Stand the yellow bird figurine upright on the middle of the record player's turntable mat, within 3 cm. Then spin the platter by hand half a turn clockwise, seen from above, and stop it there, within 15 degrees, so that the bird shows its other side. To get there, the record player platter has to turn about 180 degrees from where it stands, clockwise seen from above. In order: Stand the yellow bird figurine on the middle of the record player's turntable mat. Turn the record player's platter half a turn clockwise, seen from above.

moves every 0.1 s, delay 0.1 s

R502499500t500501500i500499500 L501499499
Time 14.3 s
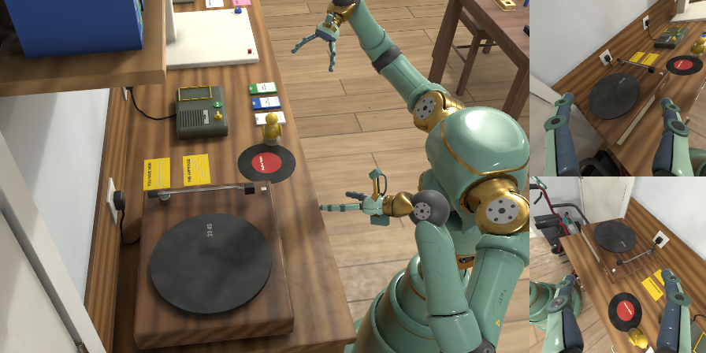C545 R527664508452555431412474540083t500451596i500549597e583691550 L533678408420538546559539570083t500550596i500451597e583703343

R499501502500502500500t500505500i500495500
R495504506499506499500 L502500500
R491507510499510498500t500505500i500496500
R488510514499513497500t500503500i500498500
R487512516498515496500t500506502i500490502
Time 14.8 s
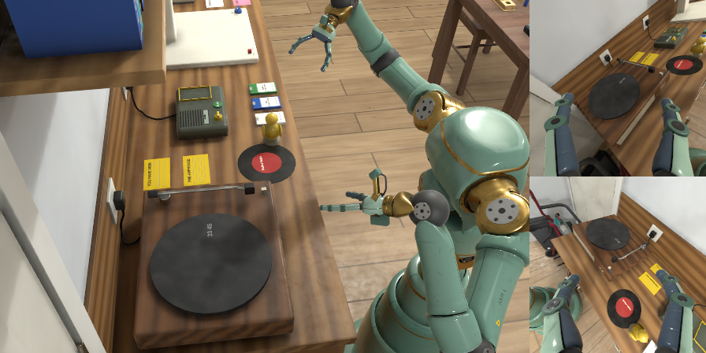C545 R523667512446556436417477550076t500456597i500544597e582693549 L533678408420538546559539570083t500550596i500451597e583703343

R486514517498517496500t500501500i500498500
R486516517499518496500t500507501i500488501
R487516516499518496500t500499499i500503499
R489517515498518496500t500507500i500488500
R490517515498518496500t500496499i500506499
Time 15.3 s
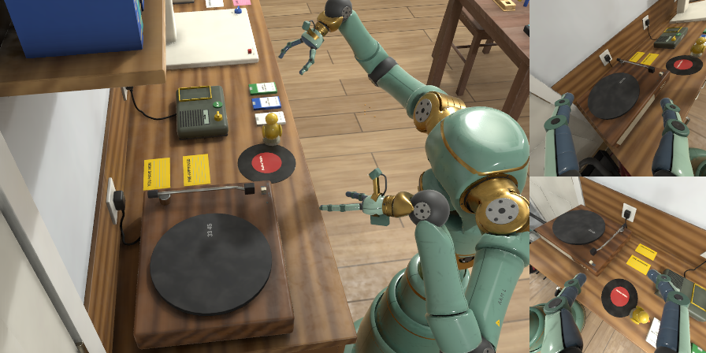C545 R515676522433559455436485575064t500461597i500536598e582700548 L533678408420538546560539570083t500550596i500451597e583703343

R491518514498518496500
R493519513498518496500t500495499 L501499499
R494520513498518496500i500504499
R495520512498518496500
R496521511499518496500
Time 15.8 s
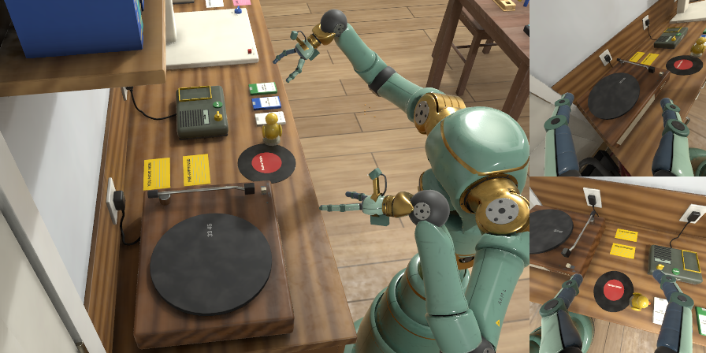C545 R509687530426563477465493593071t500458596i500541597e582706547 L532678408420538546560539570083t500550596i500451597e583703343

R498522511499518496500
R500522510498518496500
R501523509498518496500
R501524509498518496500
R503524508498518496500
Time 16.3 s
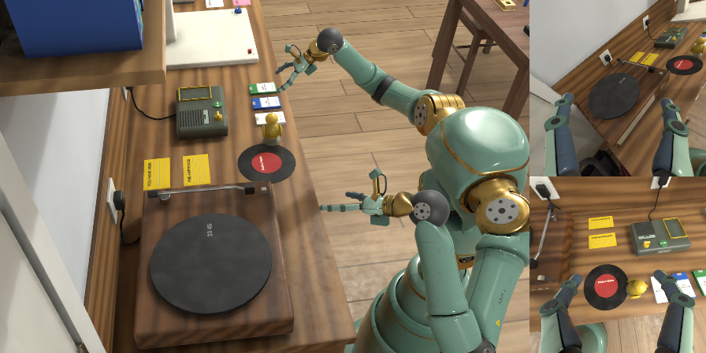C545 R508700537427568500498498600072t500458596i500541597e585713545 L533678408420538546559539570083t500550596i500451597e583703343

R505525507498517496500
R506526507499517496500
R507526506499518496500
R508527505498518496500
R509527504498517496500e506508497
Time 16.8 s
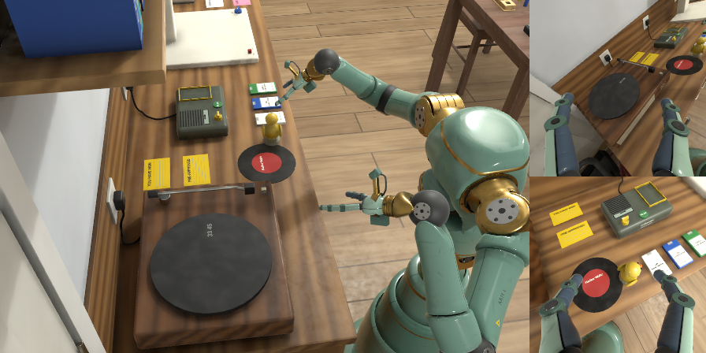C545 R511715541436574522532500595072t500458596i500541597e587720543 L533678408420538546559539570083t500550596i500451597e583703343

R510525504498516496500
R509521503498514497500
R507516502499510498500
R505510501500506498500
hold
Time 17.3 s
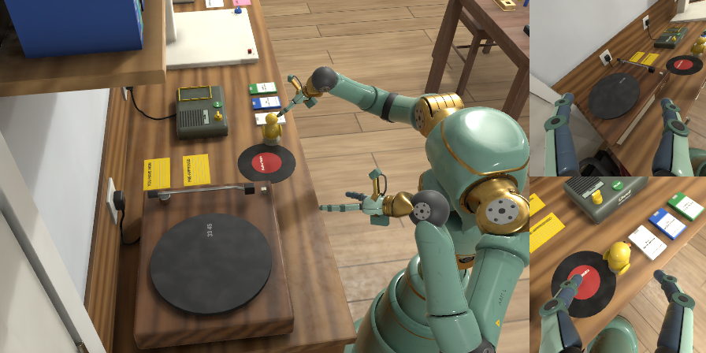C545 R515727543448578534555500584072t500458596i500541597e590725541 L532678408420538546559539570083t500550596i500451597e583703343

R502500500
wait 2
R501499499
R500500500t500506500i500493500
R497506502i500490500
R493512505i500496500
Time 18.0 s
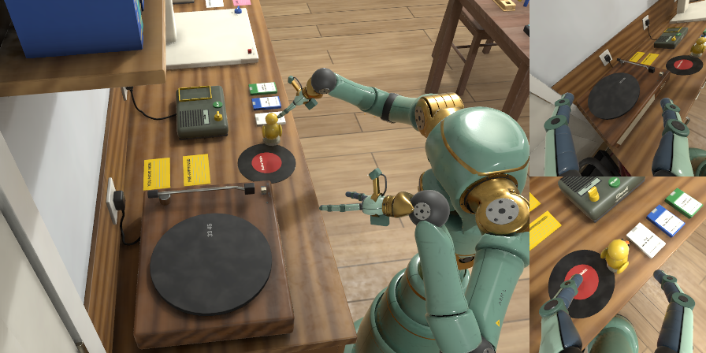C545 R515727543449579535556500583070t500459596i500540597e591725540 L533678408420538546559539570083t500550596i500451597e583703343

R489517508i500496500
R486521509t500501500i500497500
R485522509t500501500
R487520509t500503500
R491515507t500501500i500497500
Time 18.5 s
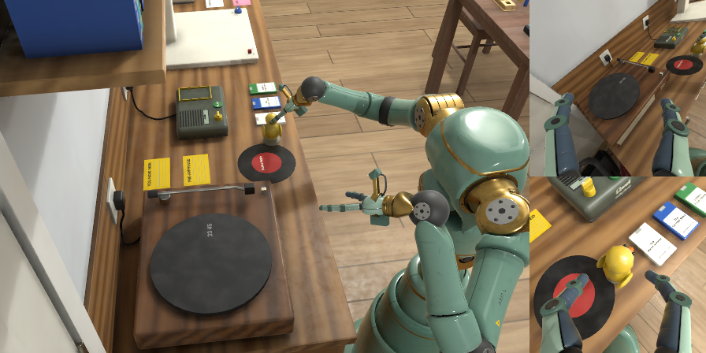C545 R508738547449579535556500583056t500465596i500532597e589727538 L532678408420538546559539570083t500550596i500451597e583703343

R494510504t500507500i500488499
R498505502t500501500i500499500
R500500500t500501500i500503500
hold
Rt500503500i500495500
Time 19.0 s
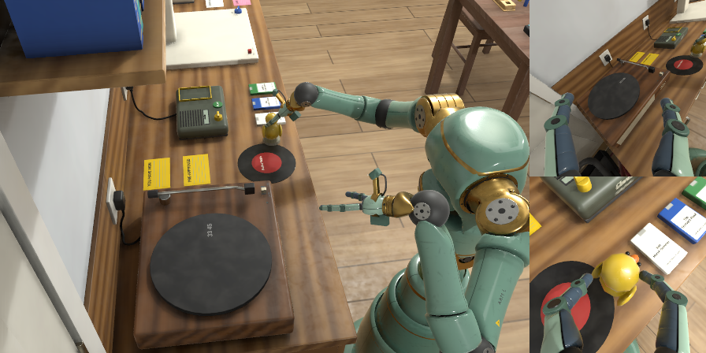C545 R505743550449579535555500583048t500469596i500528597e587728537 L533678408420538546559539570083t500550596i500451597e583703343

Rt500504500i500495500
Rt500504500
Rt500504500i500495500
Rt500505500
Rt500505500i500500499
Rt500501500i500498500
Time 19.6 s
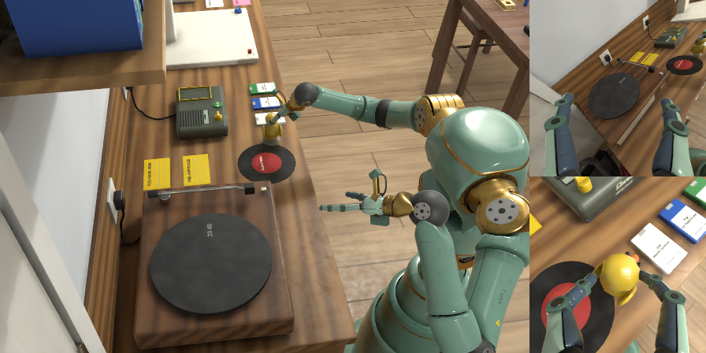C545 R505743550449579535556500583040t500474597i500525597e587728537 L533678408420538546559539570083t500550596i500451597e583703343

Rt500509498i500485496
Rt500516496i500473491
Rt500522493i500468486
R501498500i500469487
R501492500t500520494i500473490e498495503
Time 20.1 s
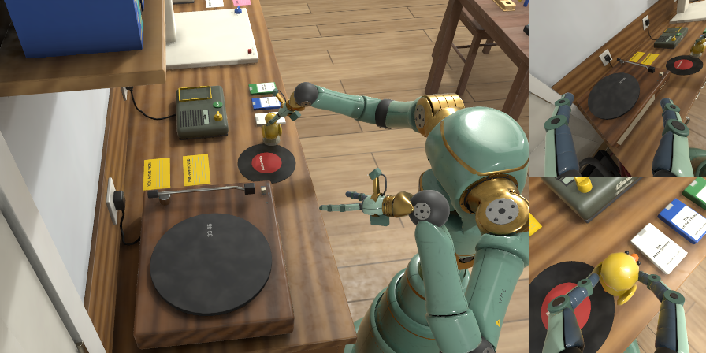C545 R505743550449579535555500583035t500476596i500522596e587728537 L533678408420538546559539570083t500550596i500451597e583703343

R501485500t500513497i500482495e497492505
R502475499t500511498i500486497e494489506
R502465497
R501458492500498500500t500513497i500481495
R501456485500497500500t500515496i500478493
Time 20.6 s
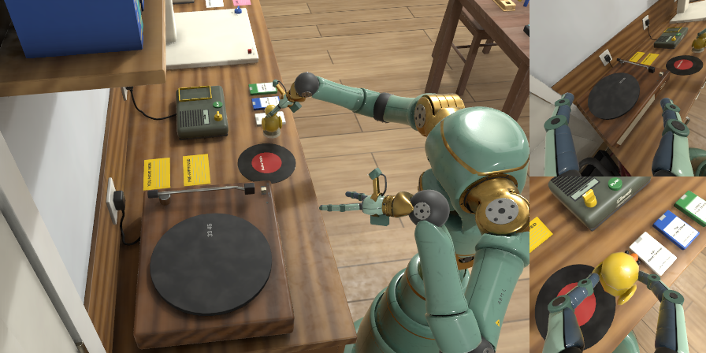C545 R505733549449579535555500583036t500476596i500523597e585723540 L532678408420538546559539570083t500550596i500451597e583703343

R502459477500495500500t500517495i500475491
R503463471500493500500t500520494i500472489
R502468468500493500500t500521493i500470487e484485501
R502473468500493501500t500522492i500469486e486482502
R502479474500494500500e490481503
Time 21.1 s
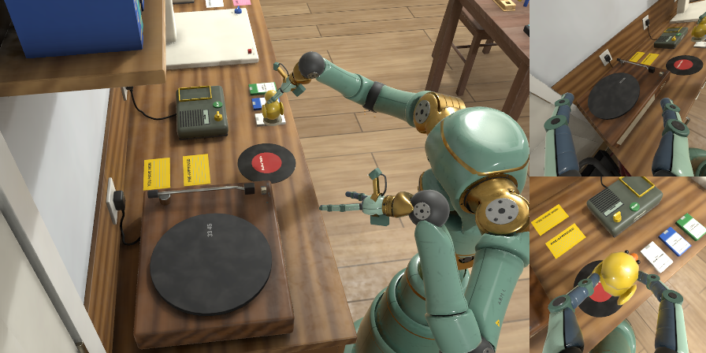C545 R505712536446579529547499588034t500477596i500522597e576715541 L532678408420538546559539570083t500550596i500451597e583703343

R502485481500496500500e493484503
R502491490e495491501
R501497497499499500500
R501499500
hold
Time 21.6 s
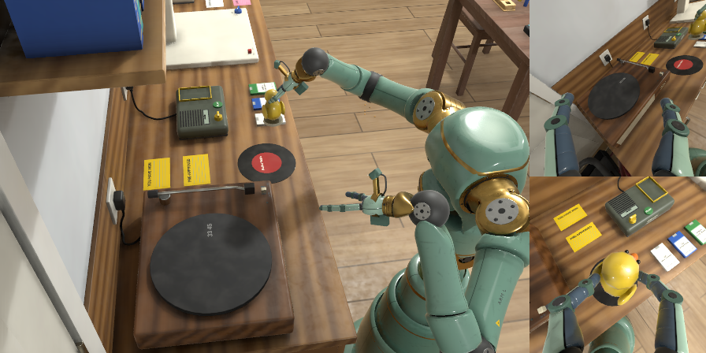C545 R505705528444579525541500591034t500477596i500522597e573708543 L532678408420538546559539570083t500550596i500451597e583703343

hold
hold
hold
R503498499
hold
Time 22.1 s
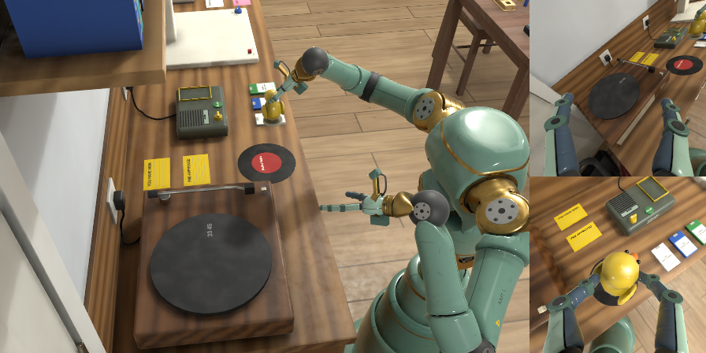C545 R505705528444579525541500591034t500477596i500522597e573708543 L532678408420538546559539570083t500550596i500451597e583703343

hold
R501499498
R498499490500498500500e495496499
R495499481500495500500e491495497
R492499471500493500500e483502490
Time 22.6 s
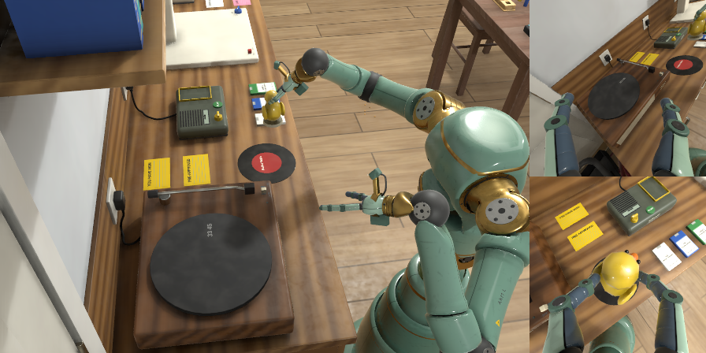C545 R505705526444579524539500592034t500477596i500522597e573708543 L532678408420538546559539570083t500550596i500451597e583703343

R489499461500491500500e474507482
R486499455500490501500
R485498452500489501500
R485498451500488500500e472497476
R486499451500488500500e474495475
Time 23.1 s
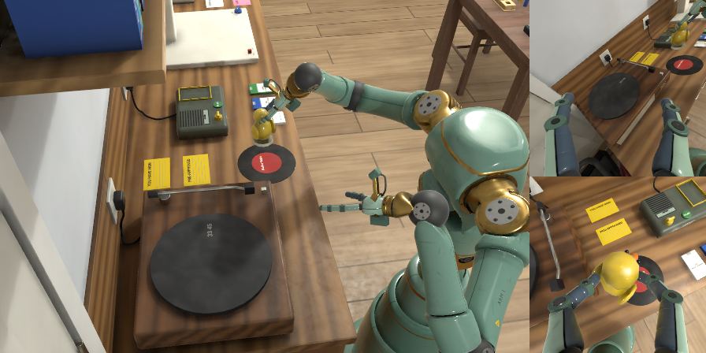C545 R497705505440579514523500597034t500477596i500522597e559710532 L532678408420538546559539570083t500550596i500451597e583703343

R486499452500489500500e475500471
R485499452500489500500
R485499452500488500500
R485499452500488501500
R485499452500489501500
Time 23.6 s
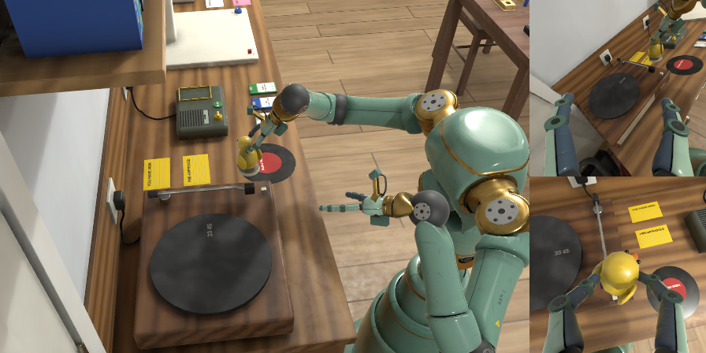C545 R488706477439579501501499600034t500477596i500522597e546709517 L532678408420538546559539570083t500550596i500451597e583703343

R485499452500489500500
R486499452499489500500
R486499452499489500500e488489465
R485499453500488500500
R485500455500489501500
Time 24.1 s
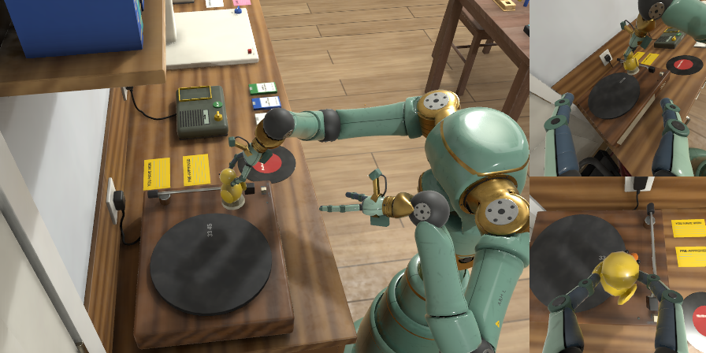C545 R479706450440579487479500598034t500477596i500522597e538706497 L532678407420538546559539570083t500550596i500451597e583703343

R487503457500490501500
R488507460500490500500
R489512465499491500500
R492518472499493500500
R495520483500496500500
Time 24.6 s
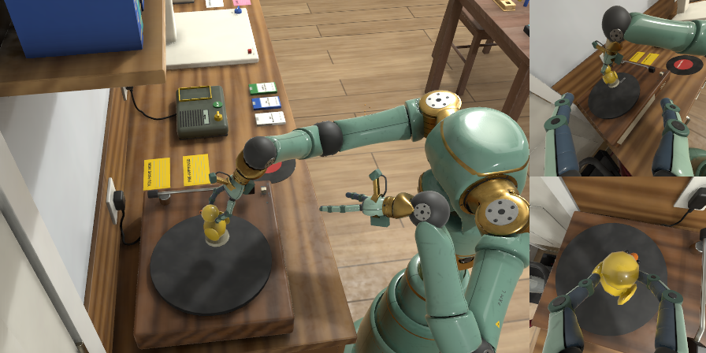C545 R471710426444579476461500592034t500477596i500522597e536701478 L533678407420538546559539570083t500550596i500451597e583703343

R498520492500498501500
R501516498
R502513501
R502509502
R501507502
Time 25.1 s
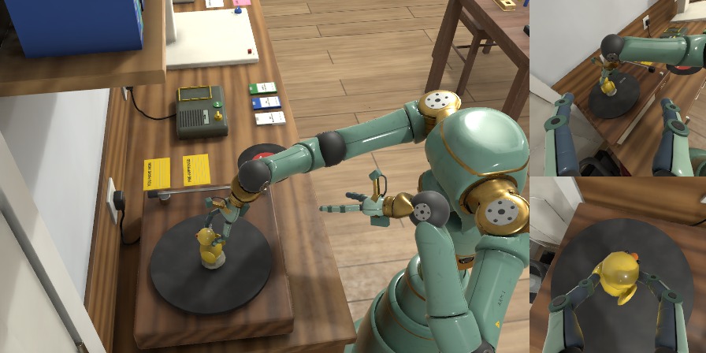C545 R469720420444579474457500590034t500477596i500522597e537704474 L533678407420538546559539570083t500550596i500451597e583703343

hold
R500504502500500499500
hold
hold
hold
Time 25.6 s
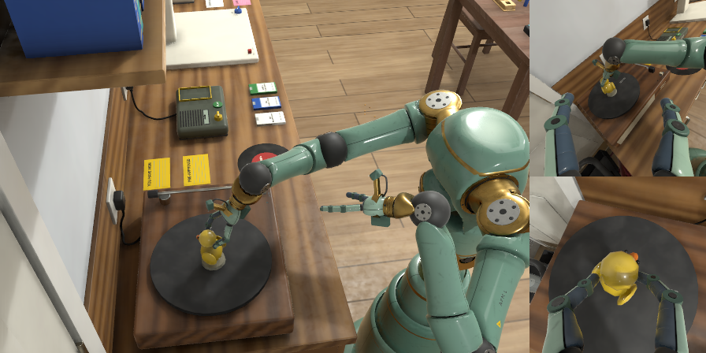C545 R469721420444578473457500590034t500476596i500521596e537705474 L533678407420538546559539570083t500550596i500451597e583703343

Rt500517495i500477492
Rt500506499i500492498
Rt500499500i500501500
Rt500497500i500503500
Rt500496500i500505500
Rt500493500i500510500
Rt500493501i500508501
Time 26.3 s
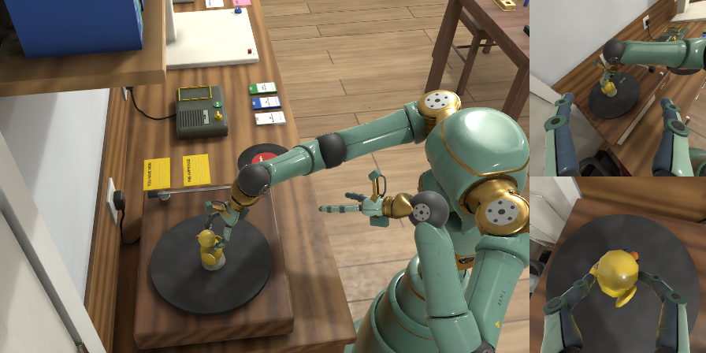C545 R469722420444579473457500590043t500471596i500525596e537705474 L532678407420538547560539570083t500550596i500451597e583703343

Rt500497501
R502499502t500501500i500501500
hold
R503499502
R509498505t500501500
R517496510t500505500i500495500
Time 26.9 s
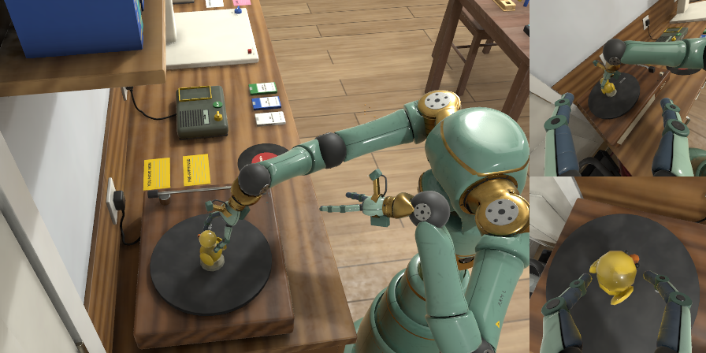C545 R469722421444579473457500590052t500468596i500531596e537706474 L533678407420538547559539570083t500550596i500451597e583703343

R523496521500501500500
R523498531500503500500i500495500
R511502540500506500500t500503500i500495500
R495508545500508499500t500504500i500495500
R479514538500508499500t500505500i500495500
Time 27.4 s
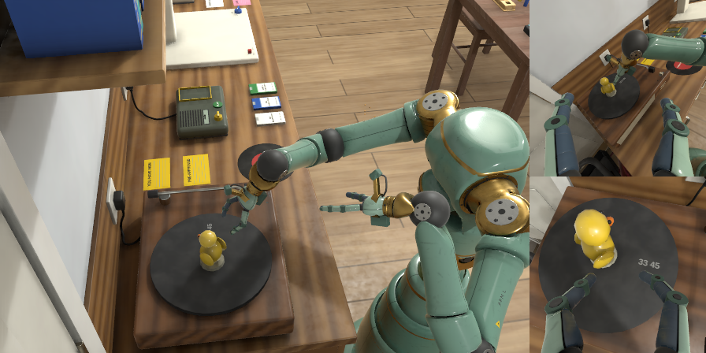C545 R478722434443579476461500592042t500473596i500526596e539713488 L533678407420538547560539570083t500550596i500451597e583703343

R468518527501507499500t500505500i500495500
R464520514501506500500t500505500i500495500
R466519503500504500500t500505500i500495500
R474514500500503500500t500505500i500495500
R483508500t500505500i500495500
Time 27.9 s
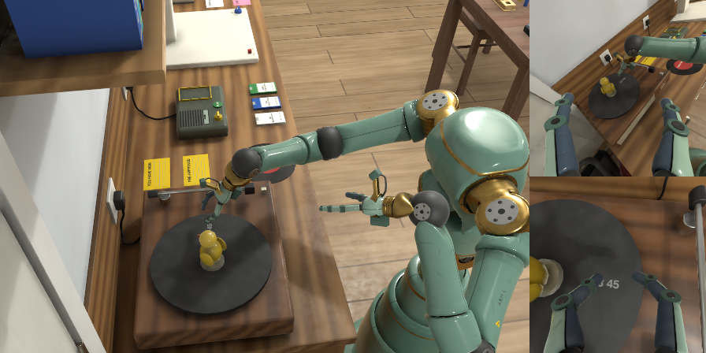C545 R461732446442580484473500596027t500480596i500519597e538711486 L532678407420538546559539570083t500550596i500451597e583703343

R493504501t500505500i500495500
Rt500505500i500495500
Rt500505500i500495500
Rt500505500i500495500
Rt500505500i500495500
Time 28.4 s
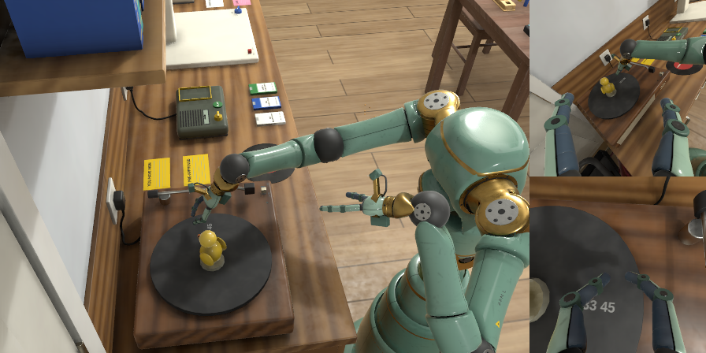C545 R456734446442580485474499597013t500488596i500512597e537708482 L533678407420538546559539570083t500550596i500451597e583703343

Rt500505500i500495500
Rt500505500i500495500
R502498502t500505500i500495500
Rt500504500i500495500
Rt500505497i500492496
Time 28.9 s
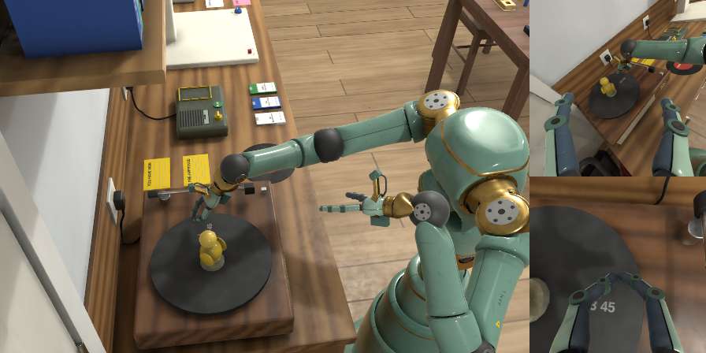C545 R456734446442580485474499597000t500495596i500505597e537708482 L533678407420538546559539570083t500550596i500451597e583703343

Rt500513493i500481489
Rt500514492i500480487
R502504501t500505498i500493497
R502511501t500503498i500494497
R502514501
R502511501i500494497
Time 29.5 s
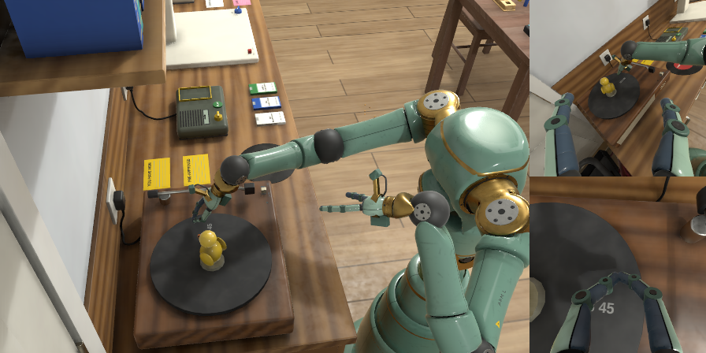C545 R456737446442580485474499597000t500497596i500504597e538709482 L533678407420538546559539570083t500550596i500451597e583703343

R504507502
R508504504500501499500t500507497i500489495
R513504505t500514492i500479487e503508514
R519504507t500519487i500473479
R526504507500500498500
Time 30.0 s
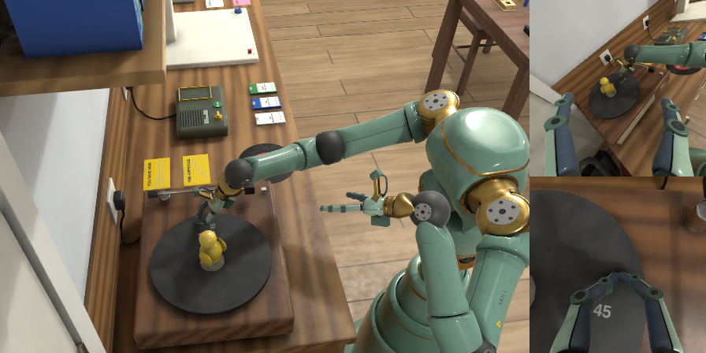C545 R459739447441580485475499597000t500497595i500504596e539712485 L533678407420538546559539570083t500550596i500451597e583703343

R532504504500499498500t500518488i500473480
R536504500500498498500
R537504495501497498500
R536504490501495498500
R535504485500494498500
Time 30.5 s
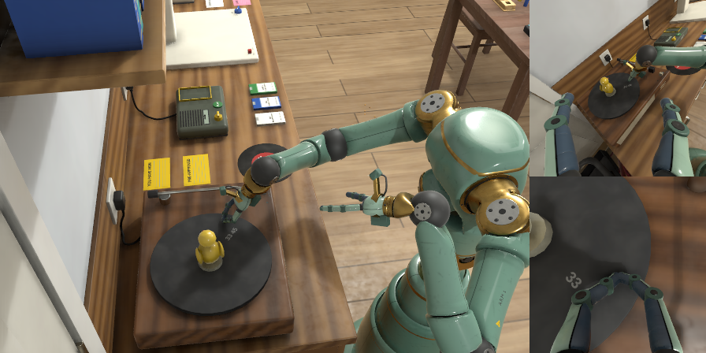C545 R476739447443581484472500596000t500499595i500503596e544721497 L533678407420538546559539570083t500550596i500451597e583703343

R532504480500493498500
R529504476501492498500
R525504472501492499500e500503489
R520504468500491499500
R515504466500491499500
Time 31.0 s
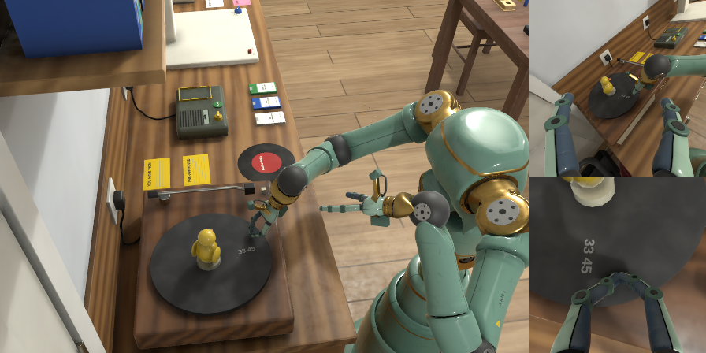C545 R492739435447582477459500591000t500499595i500503596e547725495 L533678407420538546559539570083t500550596i500451597e583703343

R509504465500492500500
R503504464500492500500
R498504464500493500500
R493504465500494500500
R487504466500495500500
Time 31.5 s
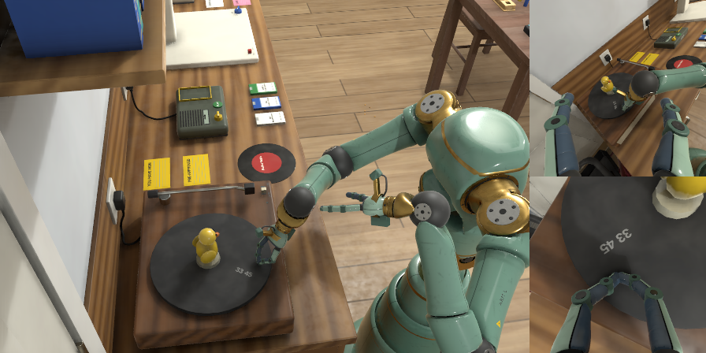C545 R495739415451581468446500584000t500499595i500503596e545724482 L533678407420538546559539570083t500550596i500451597e583703343

R483504469500496501500
R480504474
R480504480500499500500
R482504485499500500500
R486504491
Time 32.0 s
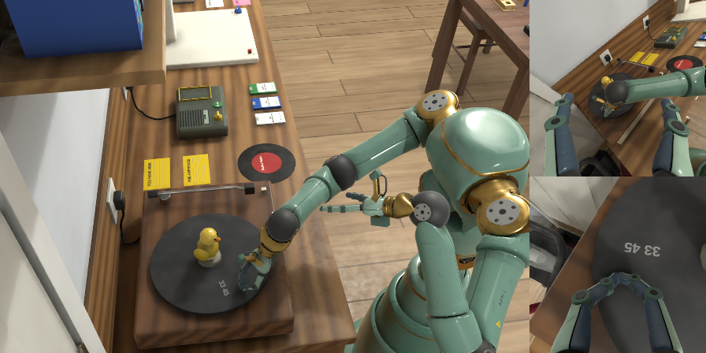C545 R486739399452580465441500581000t500499595i500503596e544715464 L533678407420538546559539570083t500550596i500451597e583703343

R490504495500500500500
R495504498
R499504500
hold
hold
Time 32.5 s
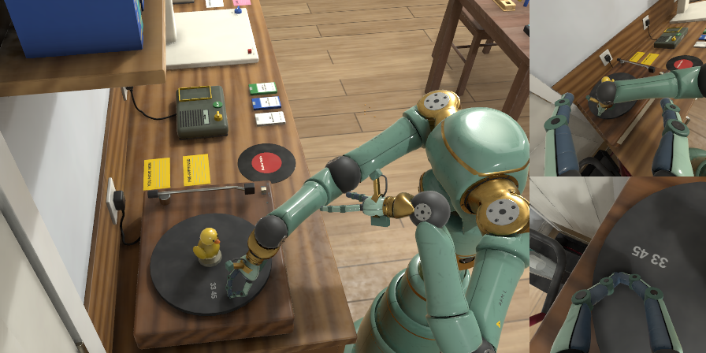C545 R480739396451580464441500581000t500499595i500503596e544710458 L533678407420538546559539570083t500550596i500451597e583703343

R501498501
R502490501500500500500t500517489i500473481
R504478503499499501500t500504499i500486494
R507469505497498503500t500474507i500518505e493496514
R513467508495495505500t500453502i500542500
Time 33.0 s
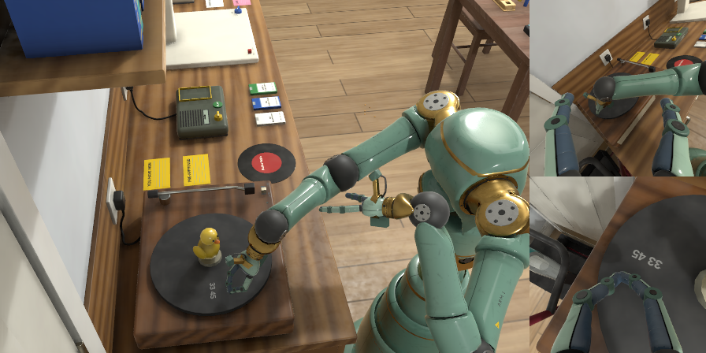C545 R481733396451579463440500580000t500498596i500504597e543709459 L532678407420538546559539570083t500550596i500451597e583703343

R518468510494492507500t500457499i500545499
R518473510493491508500t500473495
R516479509494492507500
R512485507496494505500
R509490505497496503500
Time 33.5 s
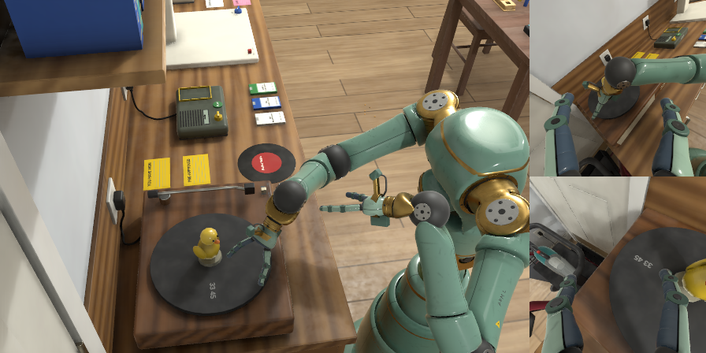C545 R489719400448568448430500571083t500451597i500548597e541713472 L533678407420538547560539570083t500550596i500451597e583703343

R505495503
R502498502
hold
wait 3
R500499501
hold
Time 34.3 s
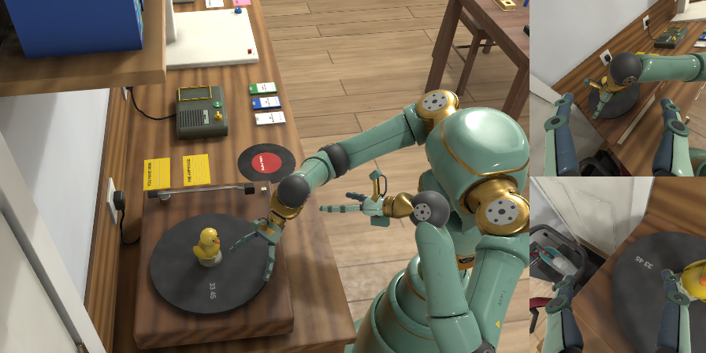C545 R490717400448566446428500569083t500451596i500549597e541714474 L533678407420538546559539570083t500550596i500451597e583703343

hold
hold
hold
hold
hold
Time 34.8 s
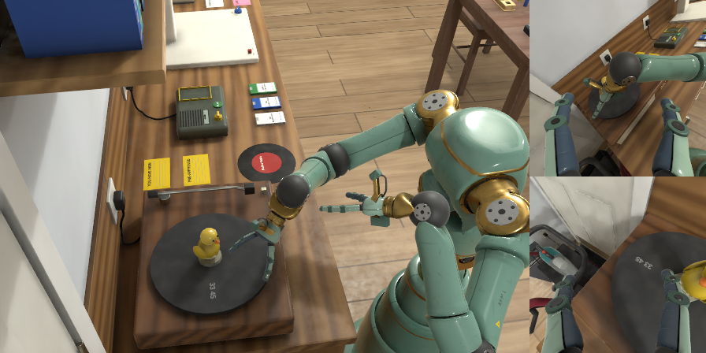C545 R490717400448566446428500569083t500451596i500549597e541714474 L533678407420538546559539570083t500550596i500451597e583703343

hold
hold
hold
hold
hold
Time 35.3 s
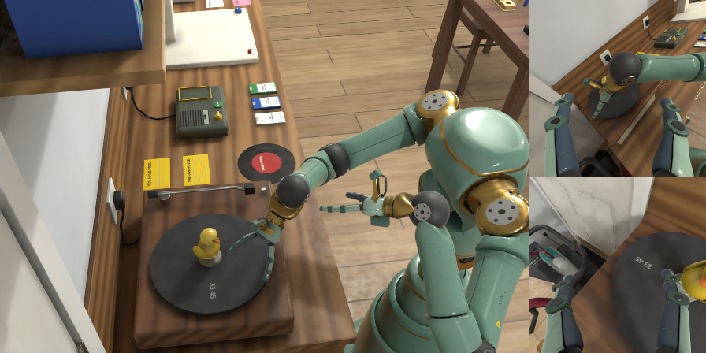C545 R490717400448566446428500569083t500451596i500549597e541714474 L533678407420538546559539570083t500550596i500451597e583703343

done
